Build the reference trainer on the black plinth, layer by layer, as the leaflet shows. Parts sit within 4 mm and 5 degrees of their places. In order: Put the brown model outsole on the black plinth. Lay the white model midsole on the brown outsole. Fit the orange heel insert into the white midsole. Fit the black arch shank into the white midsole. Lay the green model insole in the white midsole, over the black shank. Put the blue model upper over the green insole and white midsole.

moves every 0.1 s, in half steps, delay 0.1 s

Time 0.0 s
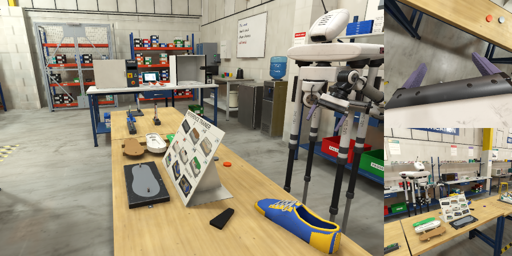C517 R641575503453587483428473563110e744568535

hold
R500498500
R496494500501502503500
R487484502501506503500
R478474502502510505500e480500478
R470462504502514508500e470504467
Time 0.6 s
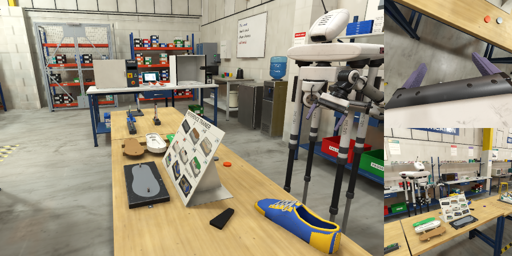C517 R639573503451586485430471565110e742567532

R462452506504518514500e464512462
R455440511505522516500e456506457
R452428516506526517500e448508450
R451418523507530520500e440508448
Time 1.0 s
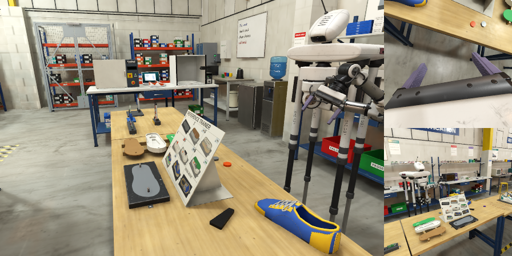C517 R631562505442581495442463573110e733568523

R449412529507534525500e429510446
R451402534508540527500e418510445
R459398541511544529500e409512446
R467392546514548533500e404512451
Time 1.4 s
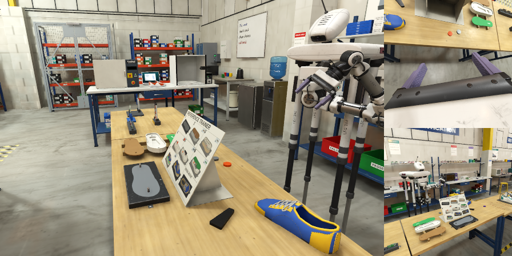C517 R621542511430570516471451582110e717570512

R477390549514552536500e401512456
R488392546515554538500e394512461
R500394541517558539500e385516468
R513400535519560543500e383518476
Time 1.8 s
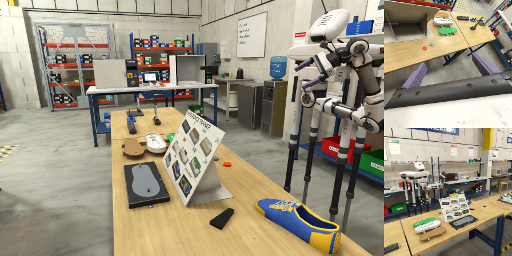C517 R617520521427548550515441579110e695573504

R524410527521560544500e383520485
R533420514521560544500e382522493
R538432501523558545500e385516500
R539446488523556545500e390516507
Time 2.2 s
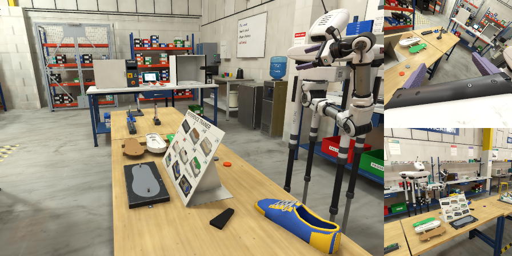C517 R623501525446518582563444553110e671576502

R539462476523554545500e395518515
R535474467524552543500e402514519
R529486461526546540500e411518524
R522498457525542537500e419516526
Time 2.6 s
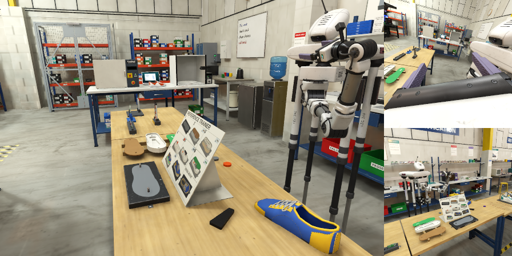C517 R631493519480490597592463515110e651579505

R516506456523538533500e428512526
R509512459520532530500e441510524
R504514463519526524500e451510523
R502514467516522520500e458508522
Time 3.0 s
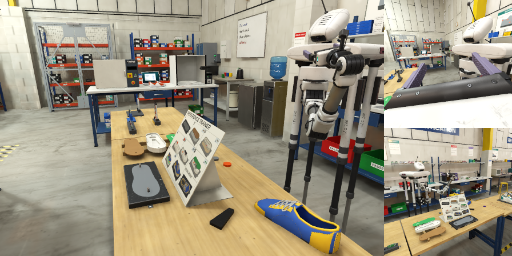C517 R634495510511471595598487485110e638582510

R500514475512518516500e468504516
R498510483508512511500e479504513
R499506490504506505500
hold
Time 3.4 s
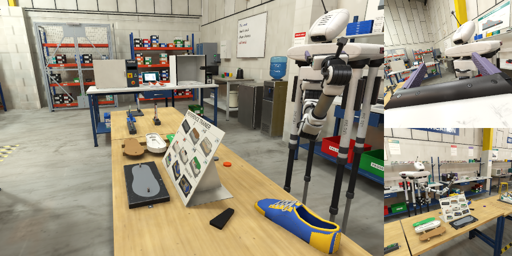C517 R633497506522467592597497475110e633582513

hold
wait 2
R504494500503502504500
R516484500503506511500
R530472496505514519500e469474510
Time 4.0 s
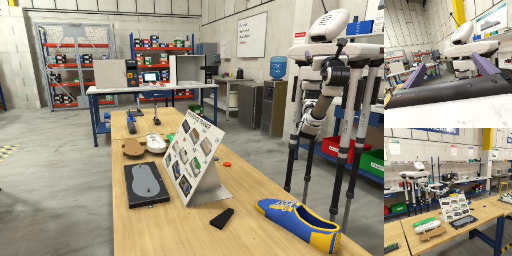C517 R635496505525466591596500473110e633581513

R544464490508522527500e454460516
R556462486510530535500e446452522
R567464475512538544500e440440528
R571474460516546550500e432430540
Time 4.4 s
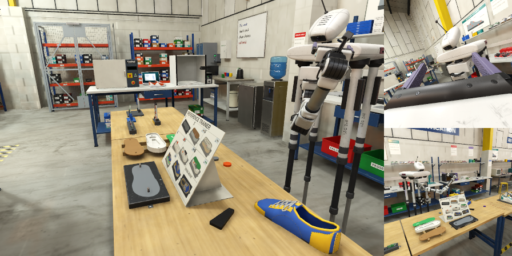C517 R646489502551470581586525455110e622571517

R568492444518556554500e426424550
R555516426520564559500
R532540410522570563500e427412573
R498564401525574567500e428404588
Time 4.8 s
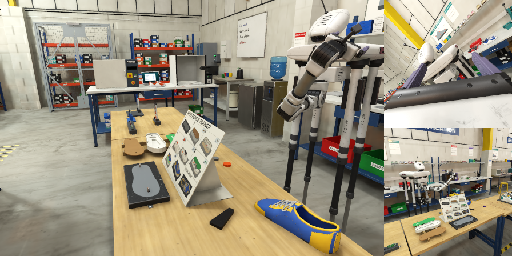C517 R657489490584486553551557435110e608555529

R456586399525578567500e435406595
R411602404525580567500e449414595
R370608420526578565500e461416598
R338606446525576562500e471422596
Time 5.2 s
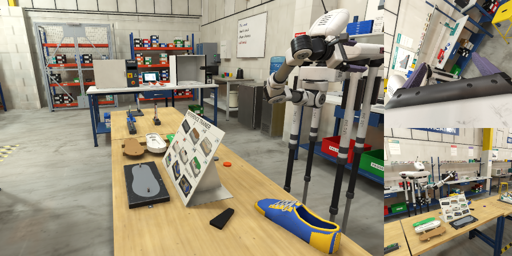C517 R646508470597525502481577438110e597537548

R319596474522570558500e481430590
R316582500521564553500e489436585
R327568522520556546500e495444575
R348550534518546538500e501456560
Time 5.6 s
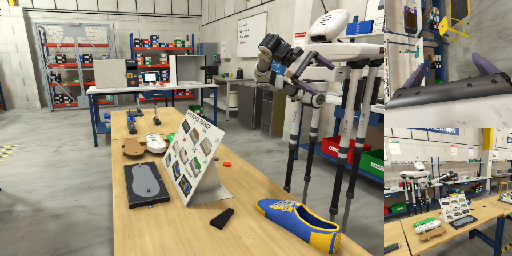C517 R605528467568565466427564477110e594524565

R381534536514534528500e502468542
R421522527510522519500e503478527
R460510514506512510500
R488504505
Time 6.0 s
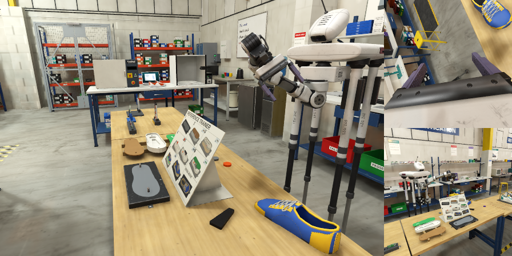C517 R588533472551576461416554495110e595519572

hold
hold
hold
B502499498
B507497493
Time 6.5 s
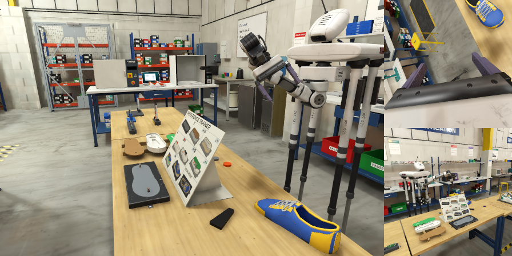C517 R587533472550577460416553496110e594519572

B516494484
B526490474
R496502500500500500500 B535486464
B542483456
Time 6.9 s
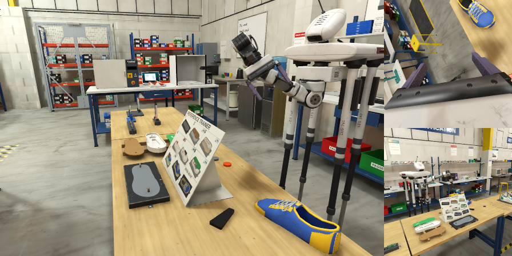C517 R571533478548577458415553500110e581519578

B548479449
B554476443
B559474438
B563473434
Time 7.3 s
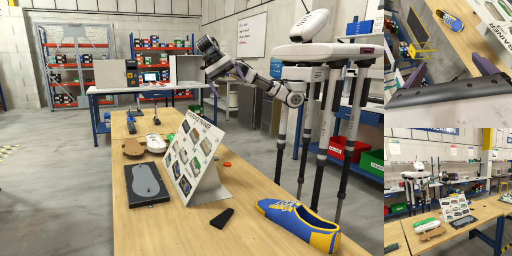C517 R521533501540577450417553515110e552519596

B565472432
R500500502 B565471431
B564471432
B563472433
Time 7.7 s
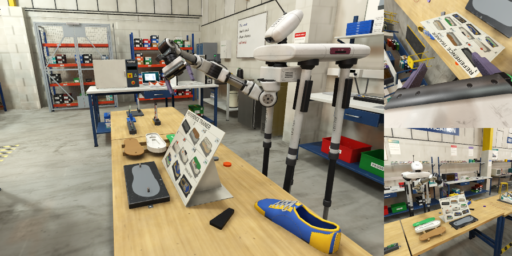C517 R477533532531577444421553530110e520519625

B561473436
B557475440
B551478446
B544481453
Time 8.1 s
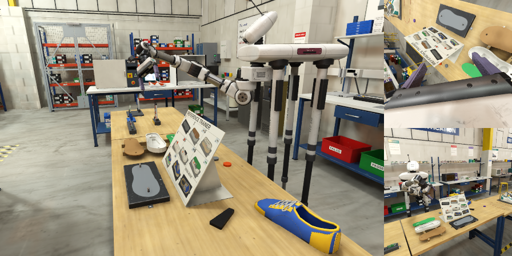C517 R437534573520577439427553543110e497519655

B537484461
B530488470
B521492478
B512496488
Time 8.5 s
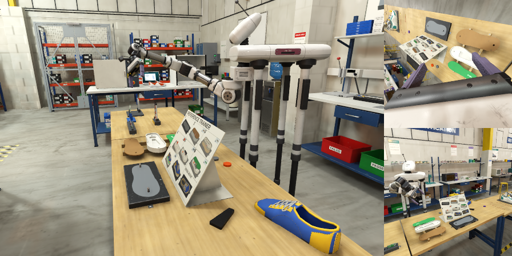C517 R417533601513577437433553551110e487519673

hold
hold
hold
hold
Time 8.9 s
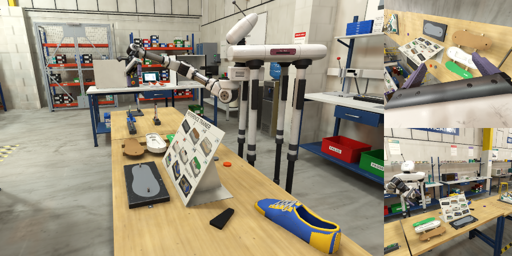C517 R416533603513577437433553552110e486519674

hold
R500500500 E507501
E529503
E559507
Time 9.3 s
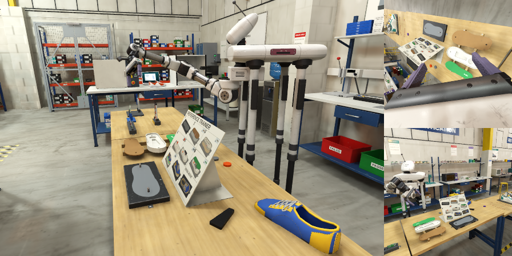C517 R415533604512577437433553552110e486519674

E583510
E587511
E568508
hold
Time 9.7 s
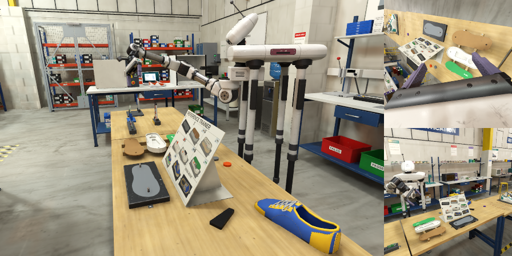C517 R415533604512577437433553552110e486519674

hold
hold
hold
hold
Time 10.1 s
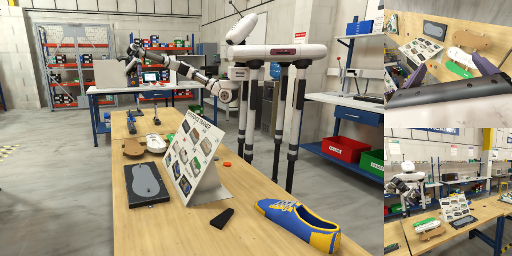C517 R415533604512577437433553552110e486519674

hold
R500502500
R498514498500496502500e493516503
R497530495501492506494e486530507
R492560488503480513500
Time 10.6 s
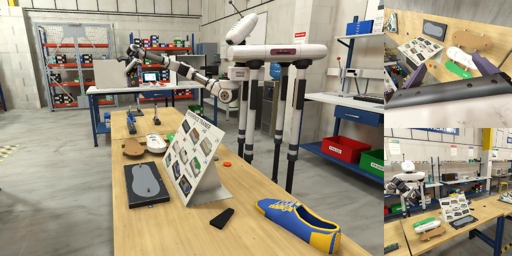C517 R415536603513577438431552550110e485522675

R491584484503468521500
R490604479502460525500
R488612479502458527500
R488616479502458527500
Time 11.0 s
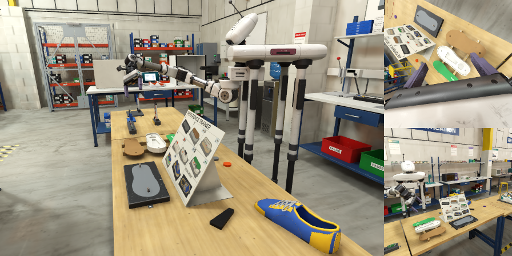C517 R413559599515581444410535527104e481533675

R489616477502458525500
R488616479502458525500
R486616478502458525500
R486614480502456525500
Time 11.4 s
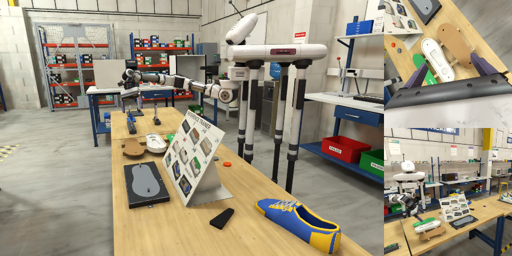C517 R410583594517585450402518497104e476545673

R486614482502456525500
R486614480503456523500
R488608481501458521500
R492588482501470515500
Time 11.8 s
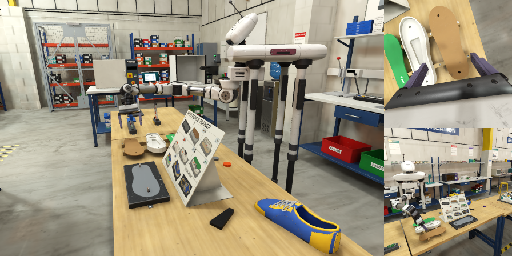C517 R407607590518588456406503467104e473556666

R497566485500482510500
R501538488
R502520492502498502500
R501506496
